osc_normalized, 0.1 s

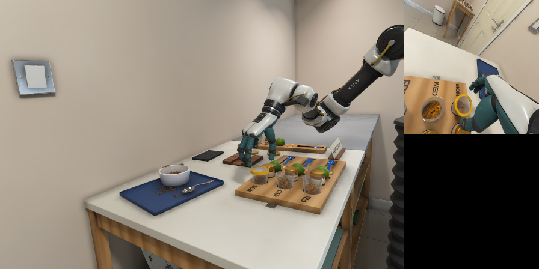R 439 -373 91, 0 0 -100, 98 -18 0, 69, tips 15 5 124, 24 89 125, 6 89 125, -10 41 65, -22 39 59. Base. Camera 970 153 316, -53 -83 -18, -84 54 -7

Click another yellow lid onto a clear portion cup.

[0.008, 0.006, -0.002, -0.002, 0.003, 0.000, -0.43, 0.000, 0.000, 0.000, 0.000, 0.000, 0.000, 0.000, 0.000, 0.000, 0.000, 0.000, 0.000, 0.000, 0.000, 0.000, -0.025, -0.017, -0.008]
